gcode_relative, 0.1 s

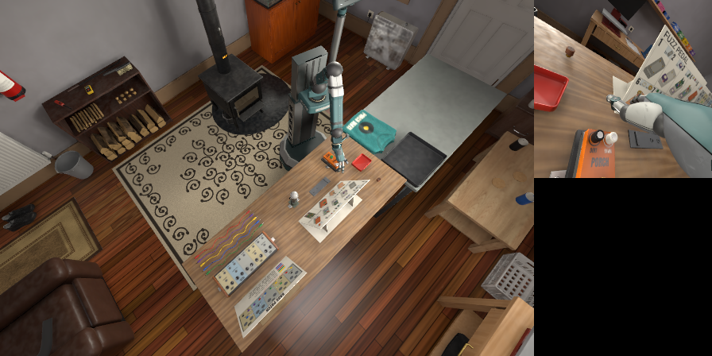R 586 -130 88, 1 -1 -100, 97 -26 1, 30, tips 69 74 97, 21 130 109, 2 109 127. Base. Camera 1134 -807 1551, -41 12 -90, 42 90 -7

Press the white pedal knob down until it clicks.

G91 G1 X0.0 Y0.0 Z0.0 A0.0 B0.0 C0.0 S25.0
M100 (thumb) 3.1 -1.7 0.2
M100 (index) 1.9 0.7 -0.6
